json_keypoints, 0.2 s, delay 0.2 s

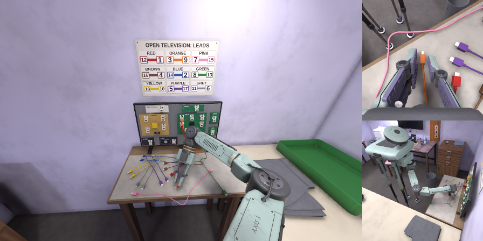R 648 -15 31, -55 35 -76, 54 84 0, 18. Base. Head -3 27. Camera 248 -5 569, 89 -5 -45, -5 -100 0
{"arm": {"points": [714.1, -57.6, 122.5, 638.0, -31.3, 31.5, 658.7, 0.8, 31.5]}, "base": [0.0, 0.0, 0.000], "head": [-0.054, 0.470]}

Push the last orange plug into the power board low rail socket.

{"arm": {"points": [713.1, -57.3, 120.3, 637.4, -31.0, 29.0, 658.2, 1.1, 29.0]}, "base": [0.1, 0.0, 0.000]}
